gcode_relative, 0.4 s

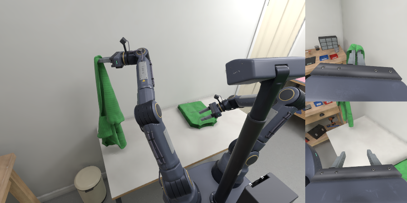R 402 -208 333, 40 72 -57, 87 -49 0, 68. L 597 370 750, 51 85 -10, 86 -52 0, 5. Base. Camera -245 450 1016, 77 -34 -55, -41 -91 -1

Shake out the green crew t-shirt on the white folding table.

T1 G91 G1 X1.1 Y-0.2 Z-1.8 A-0.4 B0.4 C0.1 S70.9
T2 G91 G1 X0.7 Y4.1 Z-1.0 A-0.1 B0.1 C1.5 S0.0
